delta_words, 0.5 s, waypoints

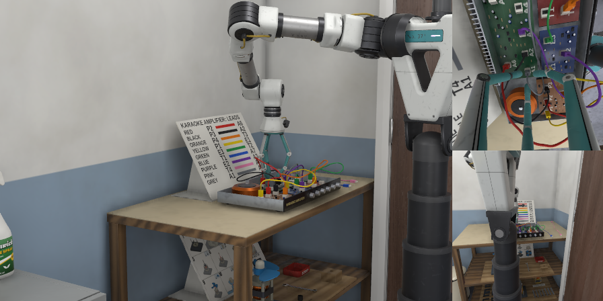R 157 423 2285, 0 100 1, 32 1 -95, 28, tips 0 -21 199, 18 10 200, -18 10 200. Base. Camera 1345, 0 15 99, 100 0 0

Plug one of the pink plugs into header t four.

R left 8 up 48 close 3t500502500i499499500m501499500 B500500500
